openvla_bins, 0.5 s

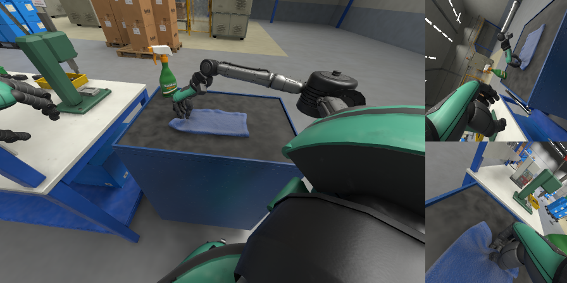R -121 -107 604, -5 68 73, -100 -8 1, 4, tips 14 35 125, 22 53 126, 5 55 126, -13 48 122, -27 49 109. L -342 -34 277, -27 25 93, -51 78 -36, 41, tips 15 -19 124, 21 -74 125, 4 -75 125, -13 -75 122, -28 -77 109. Camera 386, 5 -69 -72

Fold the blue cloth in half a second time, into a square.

151 100 99 128 128 128 0 128 128 128 128 128 128 128 128 128 128 128 128 128 128 128 128 128 128 128 128 128 109 128 128 128 128 128 128 128 128 128 128 128 128 128 128 128
